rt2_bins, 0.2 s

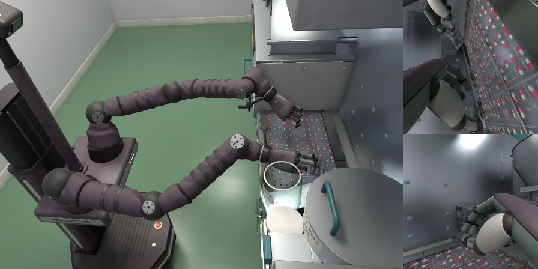R 948 -73 1032, 86 14 -49, 46 -66 60, 1, tips 15 34 139, 24 49 140, 7 50 140, -9 36 57, -22 35 52. L 927 168 1011, 70 24 -67, -32 95 0, 15, tips 15 -20 121, 16 -65 123, 7 -35 80, -9 -32 71, -22 -32 63. Camera 707 -741 1822, -14 70 -70, 99 11 -9

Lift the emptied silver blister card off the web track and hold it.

0 131 130 127 105 141 140 255 128 128 128 128 128 128 128 128 128 128 128 128 128 128 128 128 128 128 128 128 128 221 128 128 128 128 128 128 128 128 128 128 128 128 128 128 128
